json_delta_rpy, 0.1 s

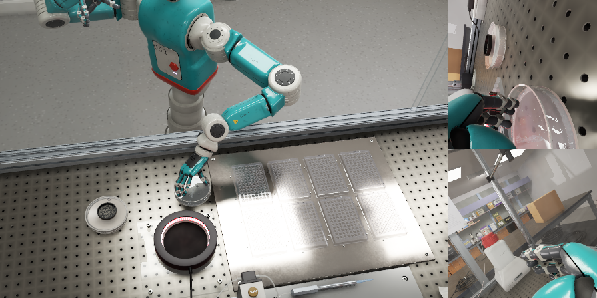R 290 -6 369, 25 97 -4, 97 -25 5, 63, tips 10 -8 81, 14 69 82, 3 70 83, -8 70 80, -19 69 68. L 346 288 12, 18 33 -93, -90 44 -2, 63, tips -1 -1 80, 13 -74 80, 2 -76 82, -8 -65 80, -18 -65 70. Camera 915 719 1024, -54 -33 -77, -57 82 5

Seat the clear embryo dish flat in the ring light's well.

{"left": {"position": {"x": 2.5, "y": 1.9, "z": 7.0}, "rotation": {"roll": -0.8, "pitch": -0.3, "yaw": 0.0}}}
